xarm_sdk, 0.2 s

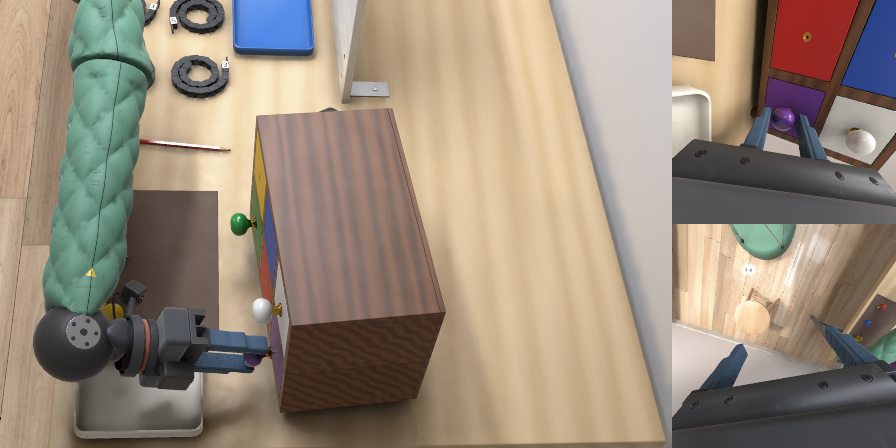R 541 48 400, 0 0 -100, 0 100 0, 110. L 984 462 74, 45 84 -31, 18 26 95, 36. Camera 1497 42 1222, -42 43 -80, 61 79 10
right.set_servo_cartesian([541.1, 47.7, 399.9, -179.9, -0.1, -180.0])
right.set_gripper_position(850)
left.set_servo_cartesian([983.9, 462.1, 73.6, 108.3, -1.9, 151.2])
left.set_gripper_position(279)

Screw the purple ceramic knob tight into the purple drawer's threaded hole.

right.set_servo_cartesian([541.0, 47.7, 399.7, -179.9, -0.1, -180.0])
left.set_servo_cartesian([983.1, 461.8, 72.4, 109.4, 20.0, 158.5])
